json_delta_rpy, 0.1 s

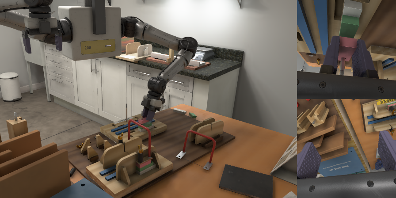R 465 -399 519, 0 0 -100, 0 100 0, 94. L 430 92 112, 3 -34 -94, 100 8 0, 24. Base. Camera 1436 -668 698, -74 56 -36, 60 80 3

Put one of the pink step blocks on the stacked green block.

{"left": {"position": {"x": -0.2, "y": -0.1, "z": -3.8}, "grip": 0.00}}
